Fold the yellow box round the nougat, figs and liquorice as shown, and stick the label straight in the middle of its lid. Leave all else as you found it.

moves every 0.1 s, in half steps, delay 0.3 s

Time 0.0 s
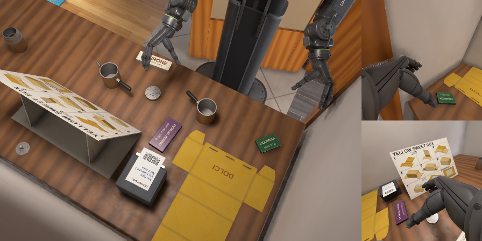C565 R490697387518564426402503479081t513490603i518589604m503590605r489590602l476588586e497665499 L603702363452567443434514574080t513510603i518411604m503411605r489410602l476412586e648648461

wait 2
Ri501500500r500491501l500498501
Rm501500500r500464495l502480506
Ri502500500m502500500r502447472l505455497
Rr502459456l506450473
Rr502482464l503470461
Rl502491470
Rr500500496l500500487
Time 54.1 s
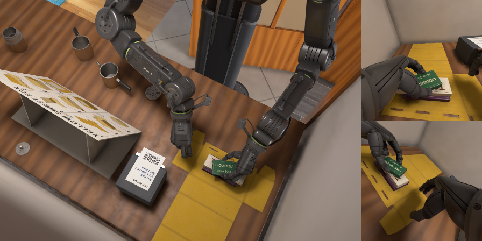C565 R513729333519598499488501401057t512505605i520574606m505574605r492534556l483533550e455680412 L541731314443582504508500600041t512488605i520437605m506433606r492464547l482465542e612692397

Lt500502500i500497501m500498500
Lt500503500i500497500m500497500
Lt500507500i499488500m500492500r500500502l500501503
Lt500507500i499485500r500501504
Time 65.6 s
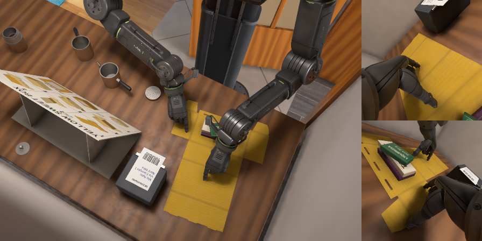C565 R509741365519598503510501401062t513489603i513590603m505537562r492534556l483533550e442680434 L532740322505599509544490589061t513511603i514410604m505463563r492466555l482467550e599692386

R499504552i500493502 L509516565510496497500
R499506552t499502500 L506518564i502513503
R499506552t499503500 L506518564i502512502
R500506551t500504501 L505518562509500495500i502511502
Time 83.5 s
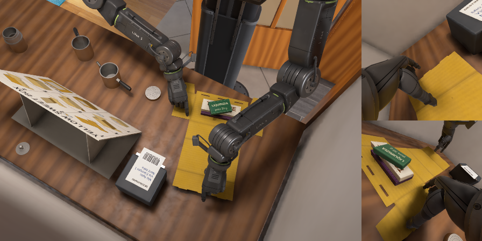C565 R510741378519598503515500401061t513488602i513588604m505537562r492534556l483533550e439678443 L526731301502600508524491597050t513504604i512419605m505463563r492466555l482467550e589684368

L518516487504500500500i500501500
L514518489t500498500i500501500
L509520492
L507524496m500500501
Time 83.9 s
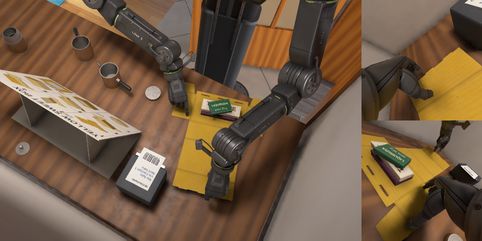C565 R510741378519598503515500401061t513488602i513588604m505537562r492534556l483533550e439678443 L529733299503599510524489597034t513493604i513429605m505463562r492466555l482467550e590683367

L504524500
L503524505
L504518514497500499500
L506510522496500500500
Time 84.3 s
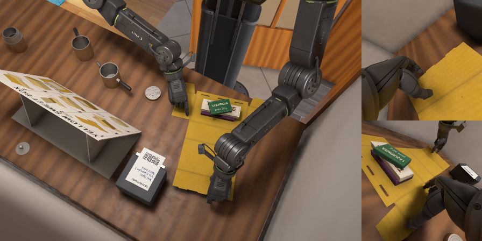C565 R510741378519598503515500401061t513488602i513588604m505537562r492534556l483533550e439678443 L531737298503599511524488596032t513491604i513430605m505463563r492466555l482467550e590683367

L505502525488500503500
Rt497506501 L505498525480500505500
L504498519472500508500
L504498514464500510500
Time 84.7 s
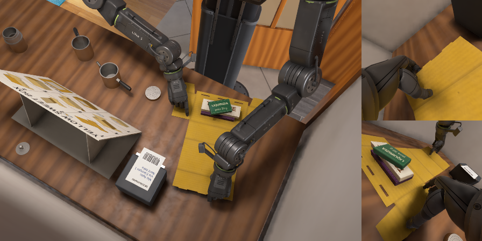C565 R510741378519598503515500401061t513488602i513588604m505537562r492534556l483533550e439678443 L531739300502600508524491597031t513491604i513430605m505463563r492466555l482467550e592685370

L504498514460500510500
L504494514458500511500i500503500
L505488520464500510500i500504501
L506482526472500508500i500505501
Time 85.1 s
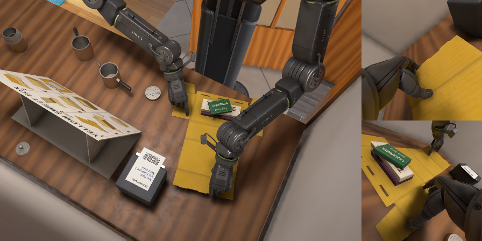C565 R510741378519598503514500401062t513488602i513588604m505537562r492534556l483533550e439678443 L532739302497599489523511597033t513491604i513428605m505463563r492466555l482467550e597689377

L509476534486500504500
Rt498506501 L510472540500500500500i500508500
L512472547516500495500i501509500
L513476548525500492500i501510500
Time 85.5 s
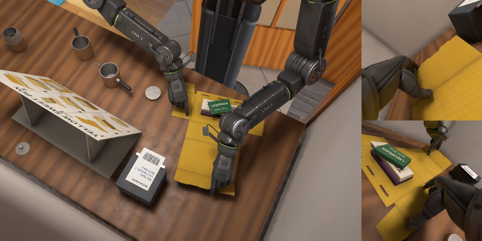C565 R510741378519598503514500401062t512488602i513588604m505537562r492534556l483533550e439678443 L533735305493596472523529593034t513491604i512425605m505463563r492466555l482467550e601691385

L508484537524500493500
Li500507500
hold
hold
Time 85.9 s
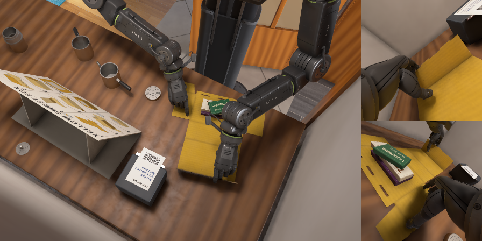C565 R510741378519598503515500401061t512488602i513588604m505537562r492534556l483533550e439678443 L535731313496598482523519595031t513491604i513432605m505463563r492466555l482467550e605691386

Li500503500
hold
Li500502500
hold
Ri499487503
Li501502500
Li501501500
hold
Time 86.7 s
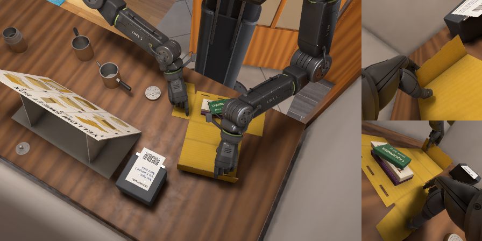C565 R510741378519598503515500401061t512488602i513588604m505537562r492534556l483533550e439678443 L535731314496599484523516596030t513491604i512432605m505463563r492466555l482467550e605691386

Li500501500
hold
hold
Li500501500
hold
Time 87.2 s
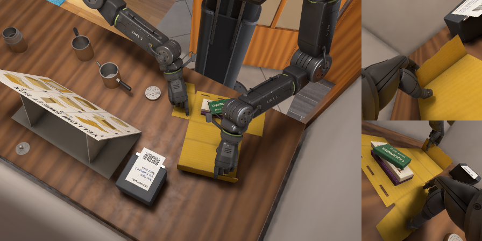C565 R510741378519598503515500401061t512488602i513588604m505537562r492534556l483533550e439678443 L535731314496599484523516596031t513491604i513431605m505463563r492466555l482467550e605691386

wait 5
Lt500499500i500501500
Lt500495500i499500500
Li499500500
Lt500495500i500501500
Lt500496500i501500500
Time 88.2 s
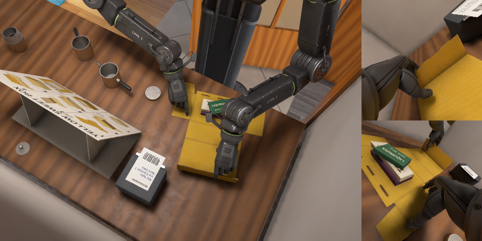C565 R510741378519598503515500401061t512488602i513588604m505537562r492534556l483533550e439678443 L535731314496599484523516596030t513489604i512430605m505463563r492466555l482467550e605691386

Lt500496500
hold
Lt500497500
Rt499506502 Lt500497500
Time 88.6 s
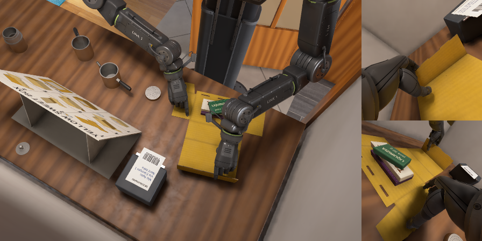C565 R510741378519598503515500401061t512488602i513588604m505537562r492534556l483533550e439678443 L535731314496599484523516596025t513484604i513428605m505463563r492466555l482467550e605691386

Lt500497500
R498518504t499506501 Lt500497500
Rt499506501 Lt500497500
Lt500497500
Lt500497500
Lt499497500i500501500
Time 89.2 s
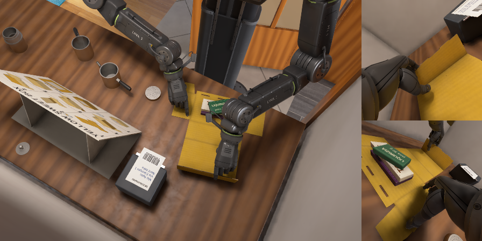C565 R510741378519598503515500401061t513488602i513588604m505537562r492534556l483533550e439678443 L535731314496599484523516596020t513478604i513428605m505463563r492466555l482467550e605691386

Lt499497500
hold
Lt500497500
Lt500497500
Lt500497500
Lt500497500
Lt500497500
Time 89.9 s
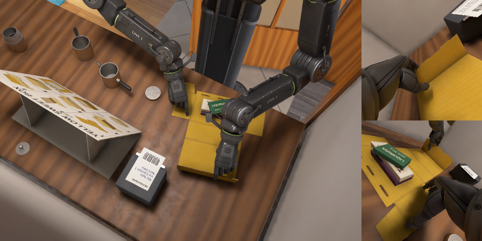C565 R510741378519598503515500401061t513488602i513588604m505537562r492534556l483533550e439678443 L535731314496599484523516596015t513473605i513428605m505463563r492466555l482467550e605691386

Lt500497500
Lt500497500
Lt500496500
Ri500488503
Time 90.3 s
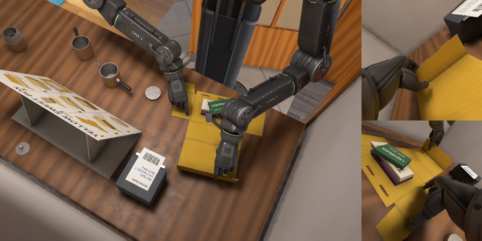C565 R510741378519598503515500401061t513488602i513588604m505537562r492534556l483533550e439678443 L535731314496599484523516596011t513469605i513428605m505463563r492466555l482467550e605691386

Lt500496500
Lt500498499i500505500m500500499
Lt501493497i501511500m500500497r500500498l500500499
Lt501488494i501517499l501500498
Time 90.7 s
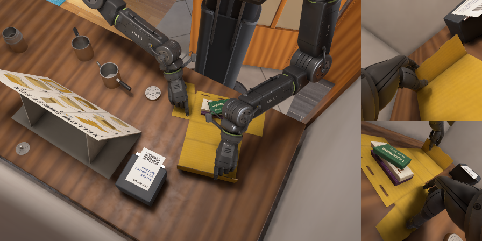C565 R510741378519598503515500401061t513488602i513588604m505537562r492534556l483533550e439678443 L535731314496599484523516596007t513465605i513428605m505463563r492466555l482467550e605691386

Lt501488494i501517498m500500497r500500497
Lt501489496i501516497m500500497l501500498
Lt500492498i501512497r500500498l500500498
Lt500492498m500500497r500500498l500500498
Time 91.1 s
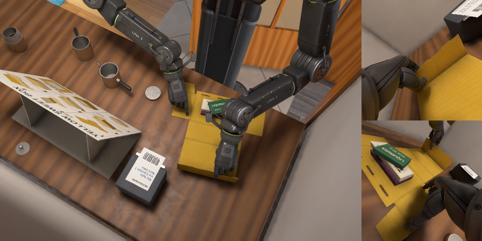C565 R510741378519598503514500401061t513488602i513588604m505537562r492534556l483533550e439678443 L535731314496599484523516596000t514456600i513438605m505463560r492466553l482467548e605691386

Lt501491497i502513496r500500498l500500498
Lt501490496r500500498
Lm500500498r500500498l500499498
Ri499488502 Li501514496r500499498
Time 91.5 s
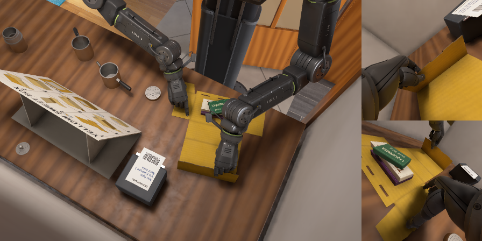C565 R510741378519598503514500401061t513489602i513588604m505537562r492534556l483533550e439678443 L535731314496599484523516596000t514452601i513442605m505463557r492467551l482467546e605691386

Lm500500498
Lm500500498l500499499
Ri499487503
hold
Lm501500498r500499499
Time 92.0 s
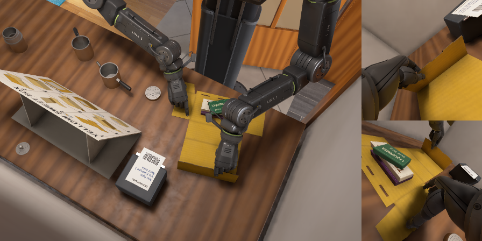C565 R510741378519598503514500401061t513488602i513588604m505537562r492534556l483533550e439678443 L535731314496599484523516596000t514451601i513441605m505462555r492466548l482465543e605691386

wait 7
Lt500490495r499499500
hold
hold
hold
hold
R498518501 L502500499
R499518498 L500500496 B498499500
R499518494 L499500491 B496499500
R497518490 L500500488 B494499500
R497518488 L501500486e498494485 B493498500
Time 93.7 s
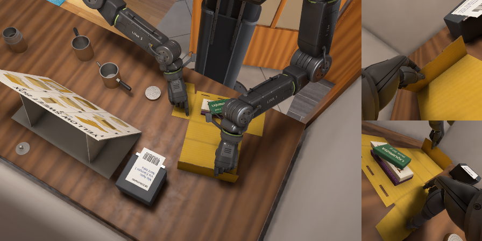C565 R510741378519598503515500401061t513488602i513588604m505537562r492534556l483533550e439678443 L535731314496599484523516596000t514451601i513441605m506461554r491464547l482465543e604691386

R498518485 L500500481e497494483 B492497500
R496518481 L498500478e495494480 B491497500
R495518480 L498500473 B489497500
R495518475 L497500472t500489494m500501499 B488497500
